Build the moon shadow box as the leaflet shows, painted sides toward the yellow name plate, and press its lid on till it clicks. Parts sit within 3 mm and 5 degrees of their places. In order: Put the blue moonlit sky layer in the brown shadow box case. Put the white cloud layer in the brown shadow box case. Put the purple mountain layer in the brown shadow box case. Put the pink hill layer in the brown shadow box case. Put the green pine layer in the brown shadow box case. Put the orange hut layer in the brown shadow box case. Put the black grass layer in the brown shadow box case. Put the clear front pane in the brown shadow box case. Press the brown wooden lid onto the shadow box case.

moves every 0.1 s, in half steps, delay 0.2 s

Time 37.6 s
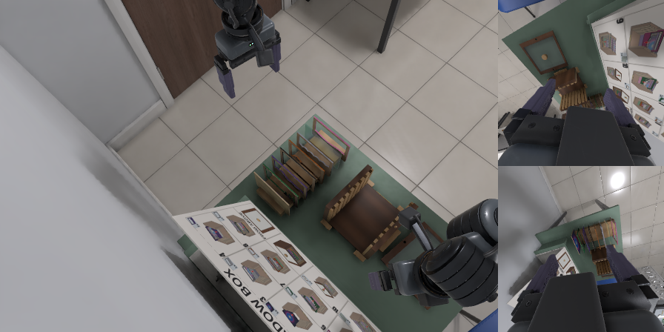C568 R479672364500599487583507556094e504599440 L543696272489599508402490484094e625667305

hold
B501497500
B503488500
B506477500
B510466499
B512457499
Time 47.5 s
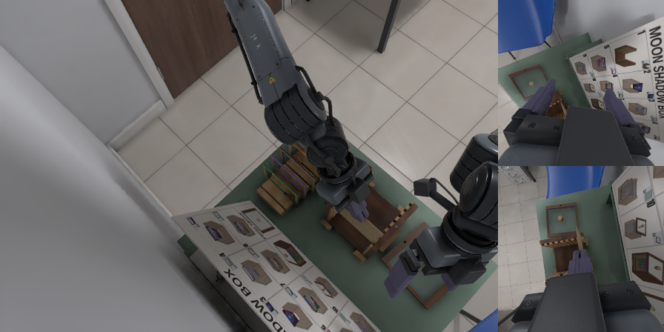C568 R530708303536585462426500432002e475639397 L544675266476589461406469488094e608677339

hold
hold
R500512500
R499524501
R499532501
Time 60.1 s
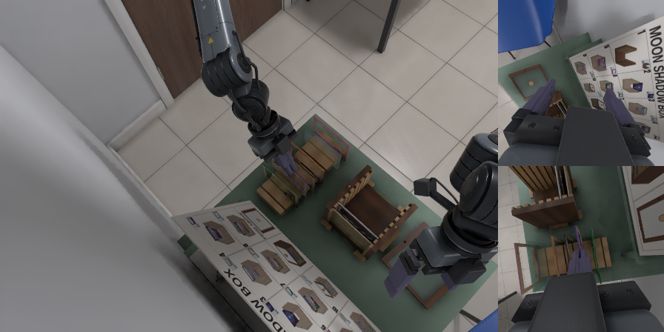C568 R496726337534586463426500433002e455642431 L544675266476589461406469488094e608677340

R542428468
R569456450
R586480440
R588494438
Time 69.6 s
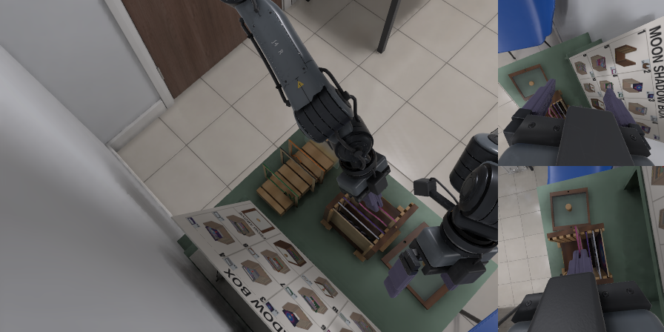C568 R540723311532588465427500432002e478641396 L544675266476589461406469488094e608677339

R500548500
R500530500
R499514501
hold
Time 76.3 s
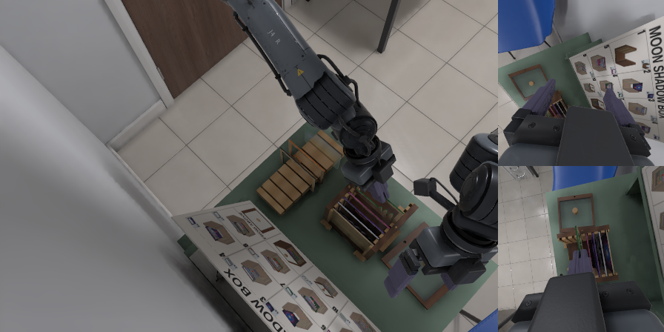C568 R543717315535586462427500432002e474639398 L544675266476589461406469488094e608677339

R499568501
R499548501
R500528500
R500514500
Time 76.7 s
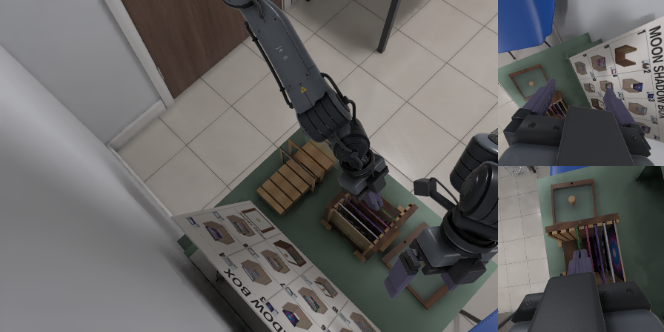C568 R543733315535586462427500432002e480645399 L544675266476589461406469488094e608677339

hold
hold
R500500500500500500514
R500500500500500500507
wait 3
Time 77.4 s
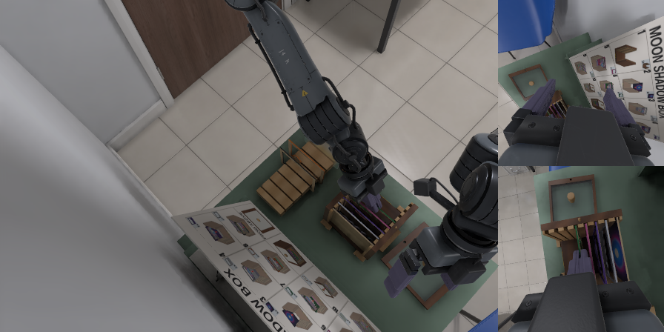C568 R543736315535586462427500432002e481647399 L544675266476589461406469488094e608677340

hold
R500498500
R500484500
R496470501
R481458515
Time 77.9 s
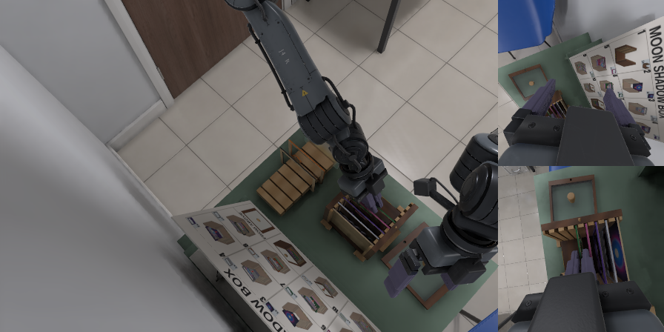C568 R543735315535586462427500432008e481647399 L544675266476589461406469488094e608677340

R464458532501500501505
R445474550e440482541
R435492560501500501504e437484555
R429500565
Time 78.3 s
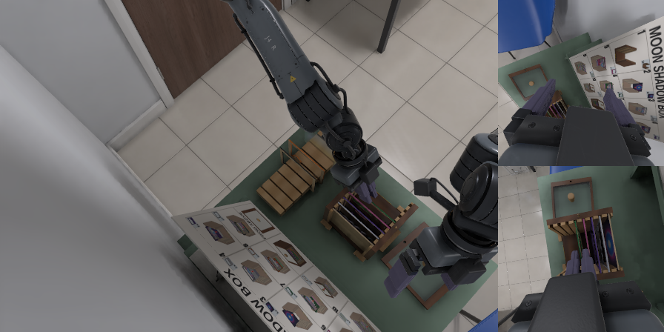C568 R538727320534586462427499432008e474644403 L544675266476589461406469488094e608677340

R428500566
R428502566
R429504565503500500504
R434508561e463482563
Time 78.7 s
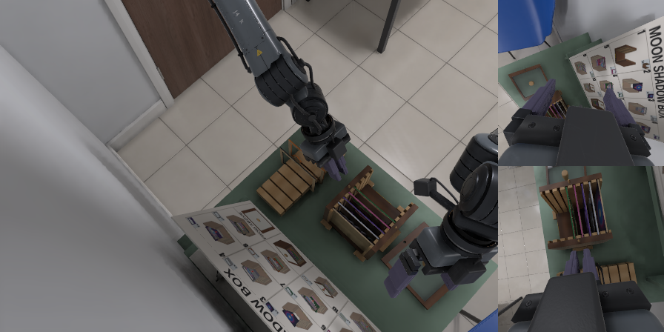C568 R522726334534587463427499432012e461641417 L544675266476589461406469488094e608677339

R441516554e471484556
R462532536
R483542514
R497540503
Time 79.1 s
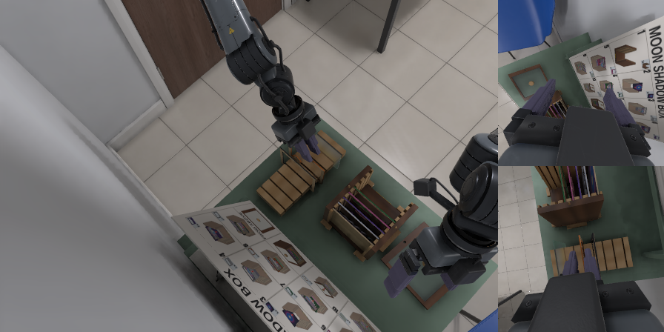C568 R508729347533587464427500432016e452638431 L544675266476589462406469488094e608677340

R500530500
R500518500
hold
hold
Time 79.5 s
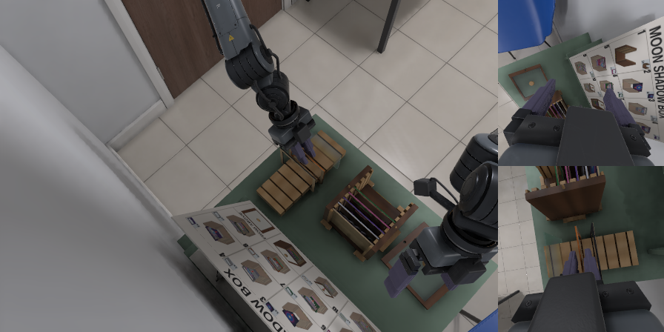C568 R507737348534587464427500432016e454641433 L544675266476589461406469488094e608677339

hold
hold
R500498500500500500484
hold
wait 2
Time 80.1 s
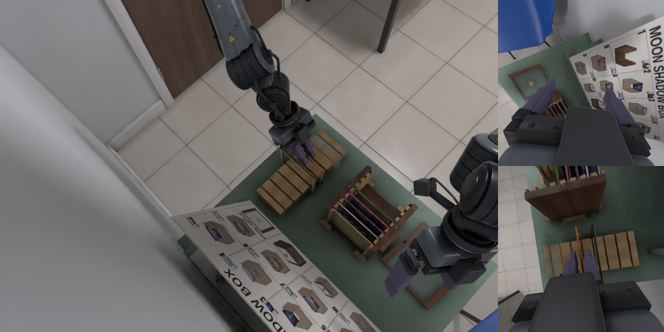C568 R507737348534587464427500432016e454642432 L544675266476589461406469488094e608677339

R500498500
R500482500
R500462500
R500434500
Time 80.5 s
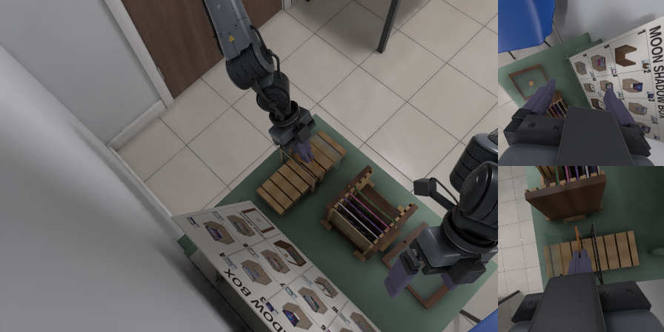C568 R507736348534587464427500432002e454641432 L544675266476589461406469488094e608677339

R500414500e474458505
R506402494e476452495
R517404486e483458483
R543428467
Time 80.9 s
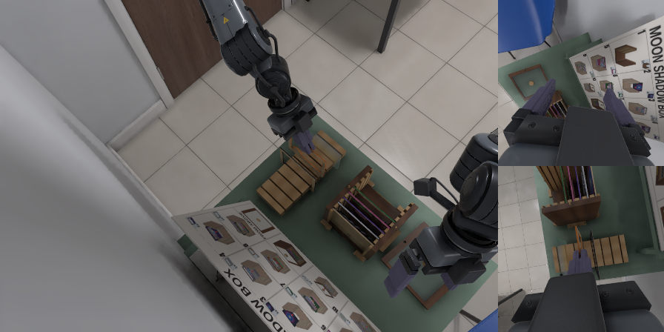C568 R507720347533587464426500432002e450635434 L544675266476589461406469488094e608677339

R568458449
R583480437500500500500
R585496435
R586500437e554510415
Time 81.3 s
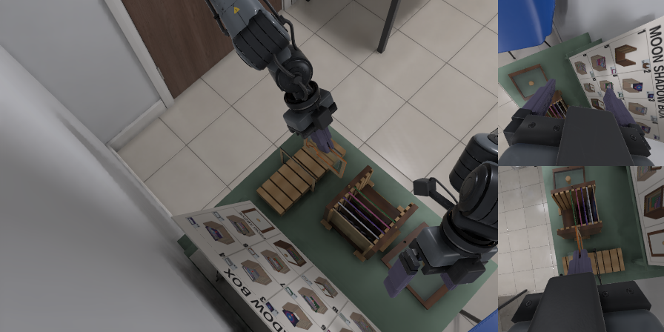C568 R518707339534587464427500432002e450630425 L544675266476589461406469488094e608677339

R583500437e557506418
R579498438e561506425
R573502446e561508436
R550508463
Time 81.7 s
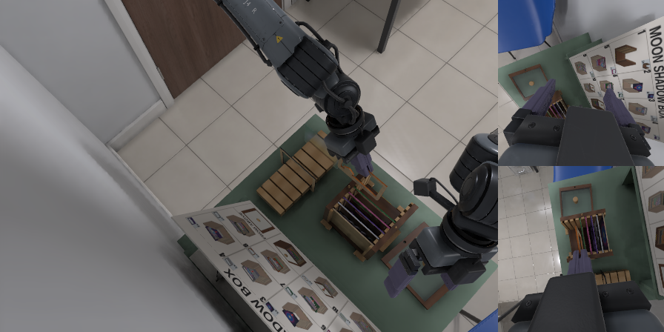C568 R537707325533587464427500432002e462633406 L544675266476589461406469488094e608677339

R527516479
R510512493
R504504499
hold
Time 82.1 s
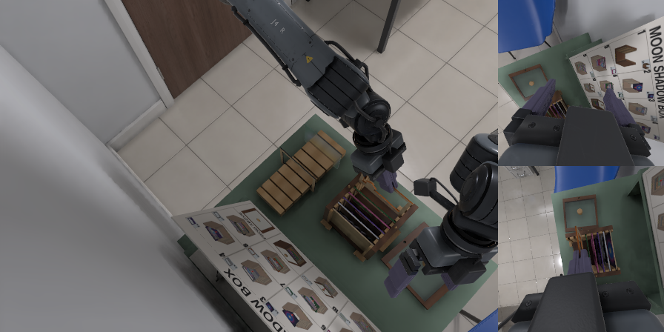C568 R547709318533587464426500432002e472634396 L544675266476589461406469488094e608677339

hold
R500512500
R499524499
R500532500
R499540501
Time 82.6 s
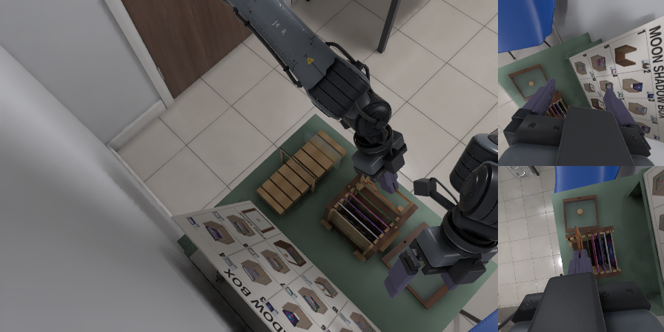C568 R547710318533587464427500432002e473635396 L544675266476589461406469488094e608677339

R500560500
R500576500
R500576500e523526503
R500566500e523520500
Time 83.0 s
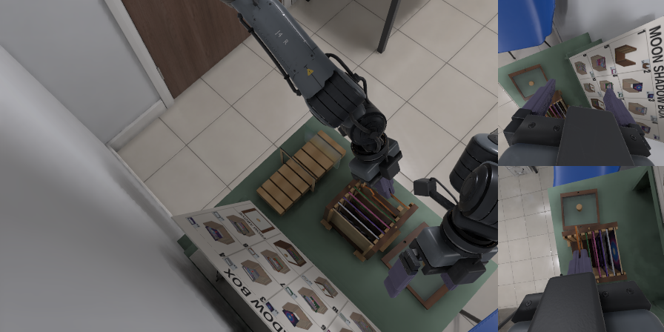C568 R547720317533587464427500432002e476640397 L544675266476589461406469488094e608677339

R500548500
R499530501
R499514499
R500504500
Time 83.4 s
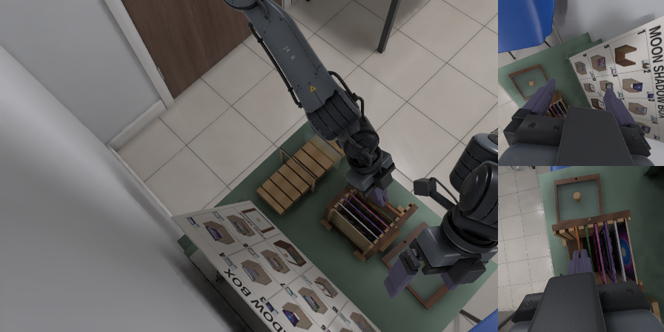C568 R547734318534587464427500432002e481645398 L544675266476589461406469488094e608677339

hold
hold
R500502500500500500515
R500502500500500500507
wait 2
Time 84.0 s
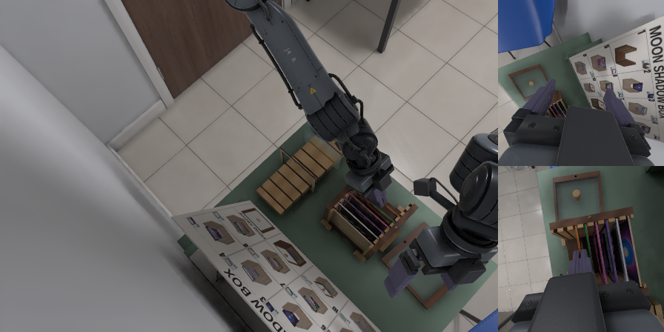C568 R547736318534587464427500432002e481646398 L544675266476589461406469488094e608677339

hold
hold
R499496499
R500484500
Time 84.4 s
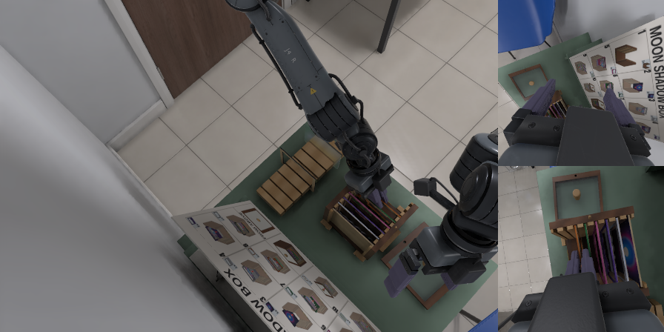C568 R547736318533587464427500432008e481646398 L544675266476589461406469488094e608677339

R497468503
R479456512
R454456525500502500505
R433474537e437478541
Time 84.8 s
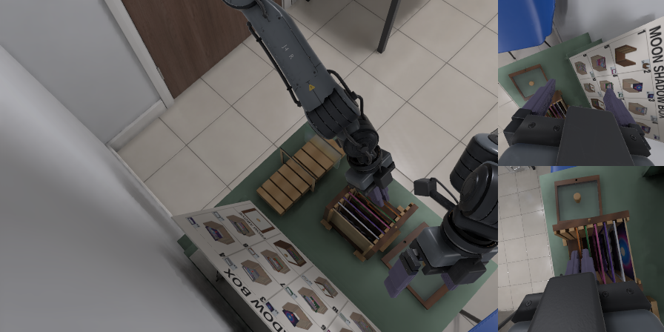C568 R546731318534587464427500432008e480645398 L544675266476589461406469488094e608677339

R418492545500500500504
R411500549
R411500549500500500506
R411500549
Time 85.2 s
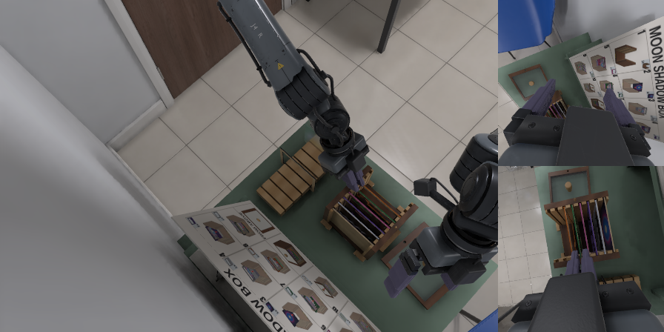C568 R530726327533587463426500433012e467640407 L544675266476589461406469488094e608677339

R411502549500498500504e453476561
R416506548e459476559
R424514542e471486553
R451530530e489502532
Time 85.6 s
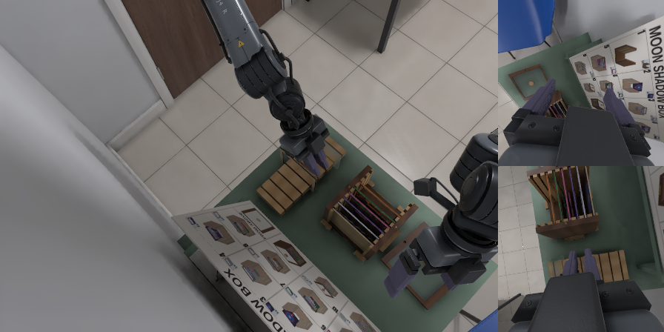C568 R510727337533587463426499432016e455636421 L544675266476589461406469488094e608677339

R479542512e504514510
R496542501e511518497
R500534500e510514496
R499518499
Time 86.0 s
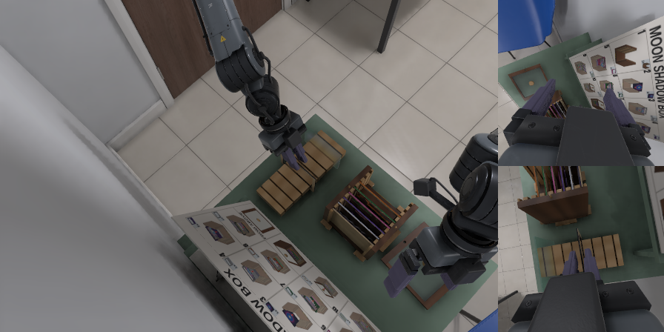C568 R501734343533587464427500432016e452636428 L544675266476589461406469488094e608677339

hold
R500500500
hold
R500500500499502499484
hold
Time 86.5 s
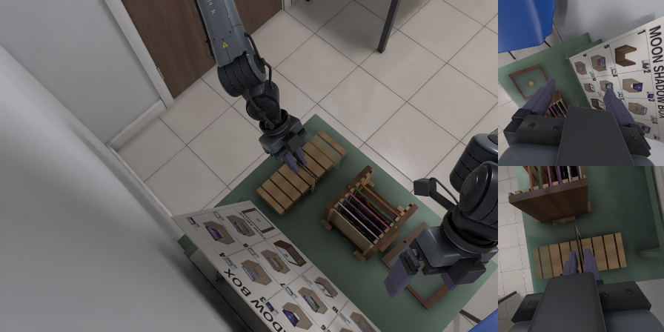C568 R501737342533587463427500432016e453638428 L544675266476589461406469488094e608677339

R500500500500500500500
hold
R500500500
hold
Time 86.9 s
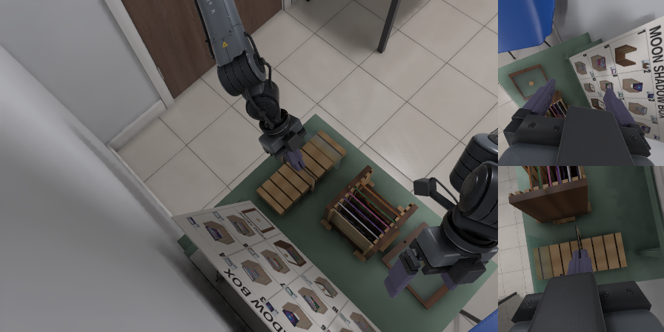C568 R501737342533587463426500433002e453638428 L544675266476589461406469488094e608677339

R500496500
R500484500
R500466500
R500442500
R500422500
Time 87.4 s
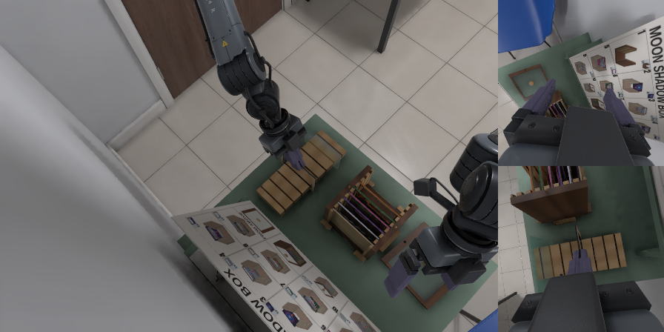C568 R501735342533587463426499433002e453638428 L544675266476589461406469488094e608677339

R501410499e476454504
R509408495e479452495
R533422485
R560444473
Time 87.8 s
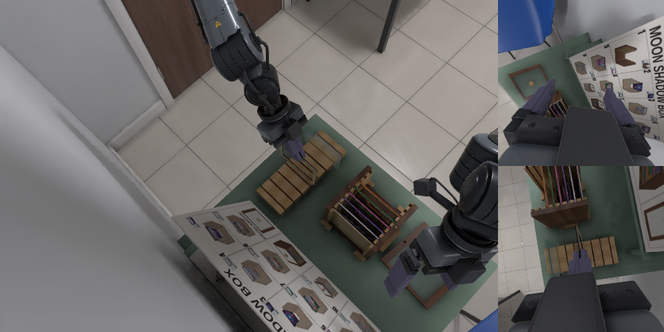C568 R501719342533587462426499433002e448630431 L544675266476589461406469488094e608677339

R579468463
R587490461
R591500459
R591500459e547512427
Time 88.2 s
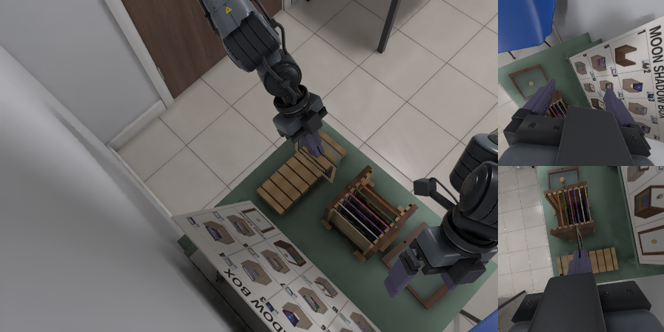C568 R513706337533587463426499433002e449626423 L544675266476589461406469488094e608677339

R589498459
R587498458500500500500
R583500462
R574502468
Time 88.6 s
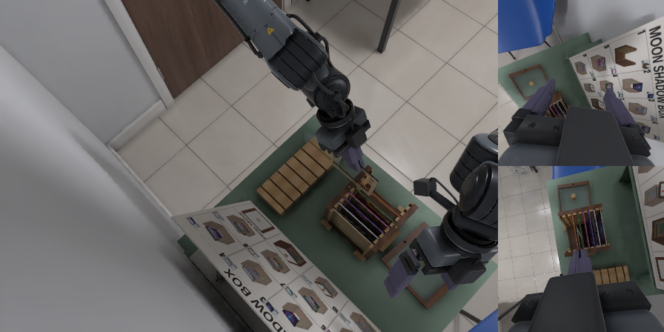C568 R533706328533587463426500433002e460630407 L544675266476589461406469488094e608677339

R551508478
R526516489
R509512495
hold
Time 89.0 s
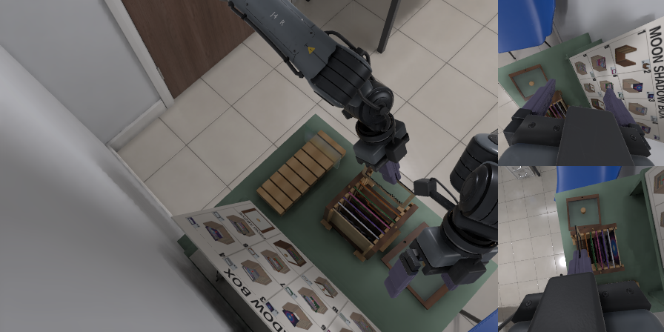C568 R549707321533587463426500433002e471633396 L544675266476589461406469488094e608677339

R500500500
hold
R499502501
R500512500e503498497
R500524500
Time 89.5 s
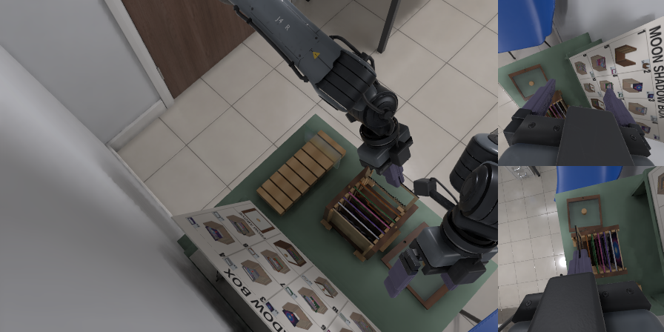C568 R550709321533587463426500433002e472634396 L544675266476589461406469488094e608677339

R500532500
R499540501
R500558500
R500576500
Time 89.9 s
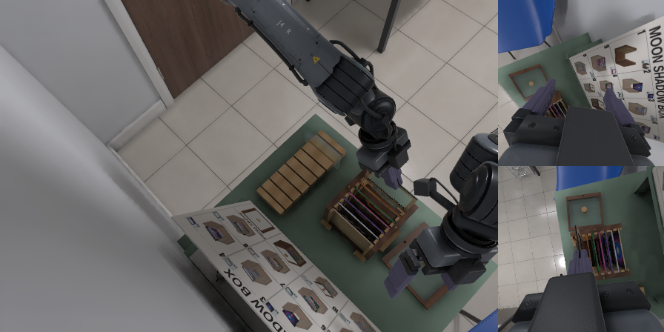C568 R550713321534587463426500432002e473635396 L544675266476589461406469488094e608677340

R501578501
R500568500500500500500e523524500
R500548500
R500528500
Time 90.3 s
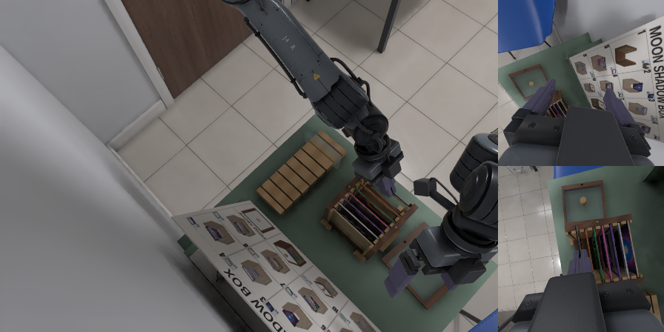C568 R550728321533587463426500432002e478642398 L544675266476589461406469488094e608677339

R499514501
hold
hold
hold
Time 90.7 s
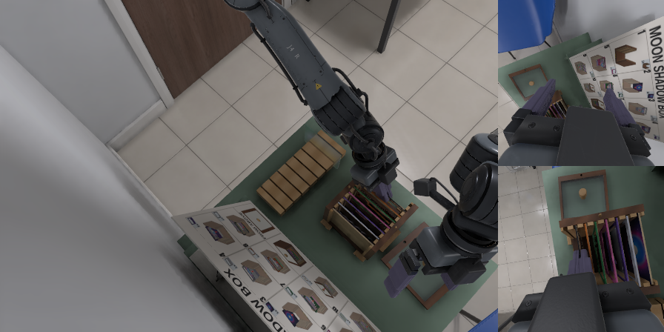C568 R550736321534587463426500432002e480645398 L544675266476589461406469488094e608677339

R500500500500500500515
R500500500500500500507
hold
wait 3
R500490500
